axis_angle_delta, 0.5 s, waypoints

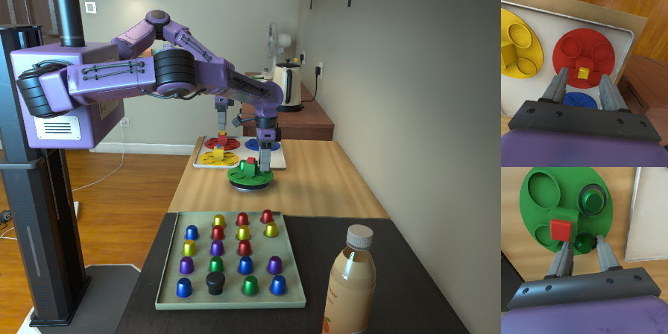R 592 -46 60, 0 0 -100, 0 100 0, 42. L 462 297 86, 0 0 -100, 7 100 0, 56. Base. Camera 457 -1099 490, 8 92 -38, 100 -7 3

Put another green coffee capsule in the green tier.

right position: -2.4 -7.5 6.0; rotation: 0.08 0.07 -0.99 3.8
left position: 0.0 0.0 0.0
base: 0.0 0.0 0.0
